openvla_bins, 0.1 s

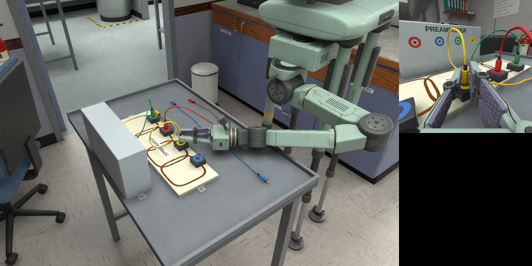R -49 14 1064, -100 0 1, 1 -58 82, 12. Base. Camera 1531, -2 -81 -59

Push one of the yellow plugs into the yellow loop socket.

128 126 127 128 127 129 0 128 128 128
